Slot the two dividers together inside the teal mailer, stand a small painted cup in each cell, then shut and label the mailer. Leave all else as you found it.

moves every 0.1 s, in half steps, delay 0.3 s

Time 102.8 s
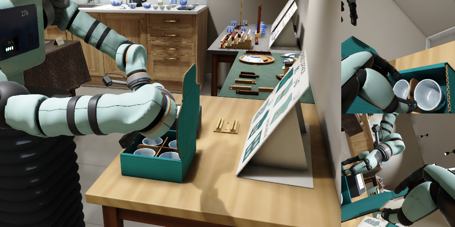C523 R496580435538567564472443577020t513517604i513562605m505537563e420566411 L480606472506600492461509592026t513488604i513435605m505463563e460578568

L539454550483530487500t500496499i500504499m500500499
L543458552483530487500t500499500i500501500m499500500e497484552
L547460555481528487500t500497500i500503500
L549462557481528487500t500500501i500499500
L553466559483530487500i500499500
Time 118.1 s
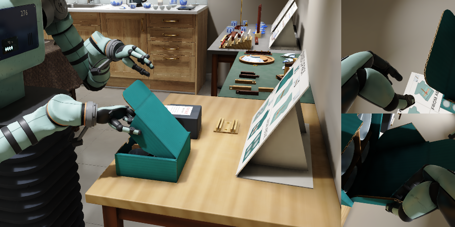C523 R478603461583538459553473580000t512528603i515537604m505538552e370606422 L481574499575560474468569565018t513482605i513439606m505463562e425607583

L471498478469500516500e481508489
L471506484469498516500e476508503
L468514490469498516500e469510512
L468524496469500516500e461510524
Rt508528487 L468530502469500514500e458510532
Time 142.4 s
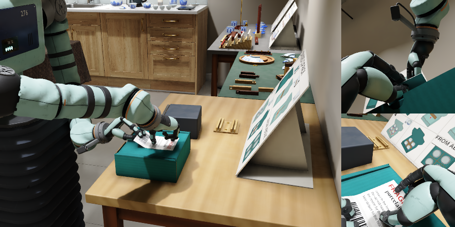C523 R492618475487588545596500527025t513513605i513565605m505537563e419558406 L476617480584530455464593494000t513465604i518458605m503455605e406613567

Lt500502500i500497500m500497500
Rt500500501 Lt500502500m500496500
Lt501506500i500492500m500495500
Lt501507500i500493500
Lt501508500m500497501
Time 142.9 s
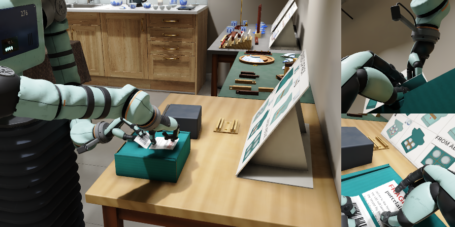C523 R492618475488588545596499527025t512513604i513565605m505537563e419559405 L476617480584530455464593494002t512468604i518456605m503453605e406613567

Ri499501501 Lt501508501
L498498502t501508501
L498496502t501509501
Ri499502500 L500494502
L500494500t501508501
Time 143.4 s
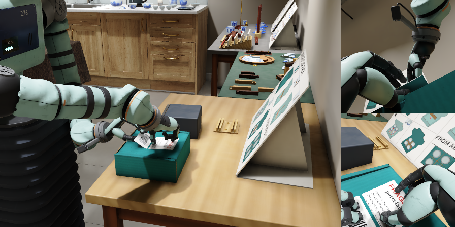C523 R492618475488588545596500527025t512513605i513565605m505537563e419559406 L476616480584530455464593494011t512472603i518448605m503448605e406613567

L492494506
L477492513
L467490520500502502500t501503501
Ri498505500 L463484526502504504500t501500500
Rt499500499i498507500 L475478527507506510500t501497500
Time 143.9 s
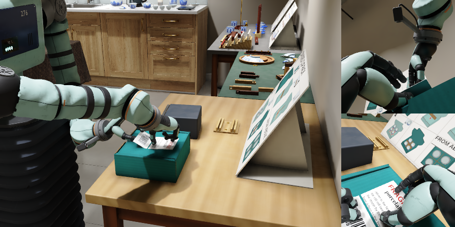C523 R492618475488588545596499527025t513513605i513564605m505537563e419559405 L475615481584530455464593494019t513479605i518448605m503448606e406613568

Ri498507500 L497476526513512519500t500493499
Rt499500499 L515474525517516523500t499494500
Ri499506501 L519470523519518525500t499495500e510494539
L517468525517518525500t500497500e524490539
Rt500500501i499507501 L513466529515520523500
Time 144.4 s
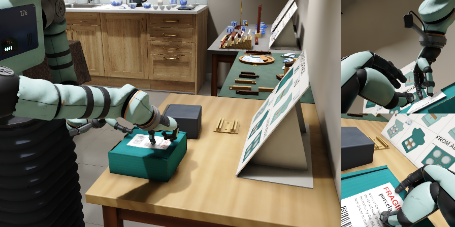C523 R492618475488588545596500527025t513513604i512564605m505537563e419559406 L470611487577542452453588504018t513478605i518448605m503448606e400614577

Ri498508500 L507472524511516519500
Ri498509500 L501486512505508510500
L500494502502502502500
hold
Ri499509500
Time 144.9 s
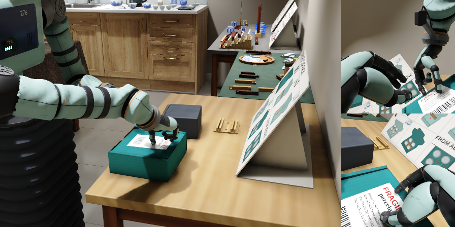C523 R492618475488588545596500527025t513513605i513564605m505537563e419559406 L473604493558563448439576523014t513474605i518448605m503448606e408611589

Rt500500499 L500500502
R500502502 L502498504t500501500i499498500m500498500
R500488502 L505492512504508504500t500507500i499492500m500492500
R494474502 L509486520507516510500t500513500i500487500m500487500
R469470510498508500500i500498500 L511482529509522515500
R441478521500514500500t500500501i501494500 L510478535511526515500
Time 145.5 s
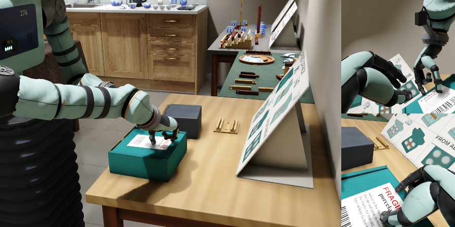C523 R492618475488588545596500527025t513513604i513566605m505537563e419559406 L473604493558563448439576524014t513474605i518448605m503448606e409610589

R431494524500510500500i501493500 L510476539511528517500
R439510521500504500500 L514478539511528517500
R463516512 L520482543511530517500
R488518505 L524486547509530517500
R498514502 L521490553507530514500
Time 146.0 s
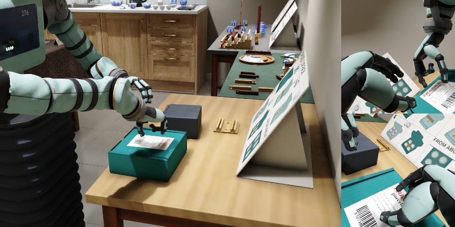C523 R482614478491589545598500520026t513513605i512568605m505537563e415557400 L476600501538574444437565543039t513487605i518435606m503435606e426597606

R498506500 L517494557505532512500
R496488498 L511496549503526510500
R494472496 L508496538502520508500
R487458483500500494500 L503498522
R478454467501498488500
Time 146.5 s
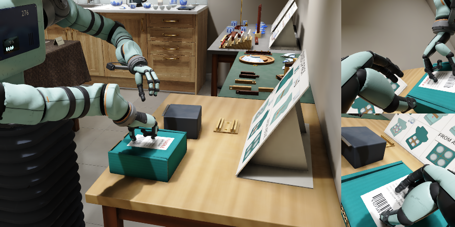C523 R478618480491589545598500520025t513513605i513566605m505537563e413561400 L480598514511582444445552565040t513487605i518435605m503434606e441565624

R463458448499498478500
R449464433498498468500
R444468429498498464500
R444470429498496462500
R446470429496496462500
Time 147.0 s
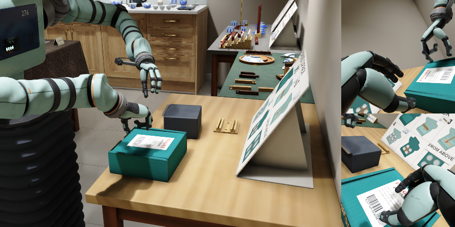C523 R474608473499589545598491520025t513513605i513566605m505537563e405556392 L481598519503582443449550570040t513487605i518435605m503434606e444553626

R448470431496496464500
R457476444497498472500
R468484460499498478500
R483492479
R494498492500500496500
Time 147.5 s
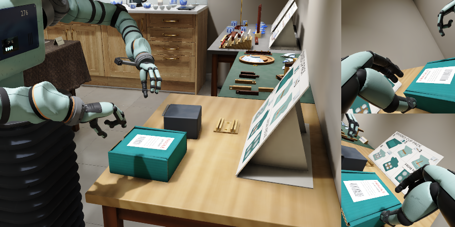C523 R461599453529586542588459524025t513513605i513566605m505537563e374555381 L481598519503582443449550570040t513487605i518435605m503434606e444553626

hold
hold
R498496502
hold
hold
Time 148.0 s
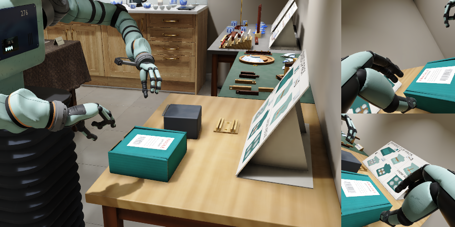C523 R457598447537583542583450524025t513513605i513566605m505537563e365554380 L481598519503582443449550570040t513487605i518435605m503434606e444553626

L496496500
R498498500
hold
hold
hold
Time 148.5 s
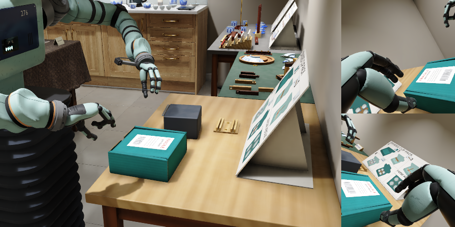C523 R457597448537583542583450524025t513513605i513566605m505537563e365555380 L481598519503582444449550570040t513487605i518435605m503434606e444553626

hold
hold
hold
hold
hold
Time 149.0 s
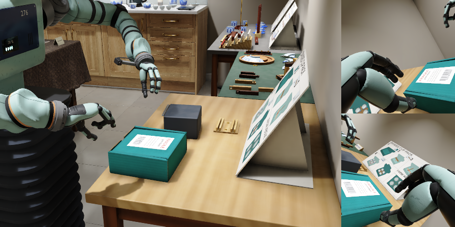C523 R457598447537583542583450524025t513513605i513566605m505537563e365555380 L481598519503582444449550570040t513487605i518435605m503434606e444553626

done
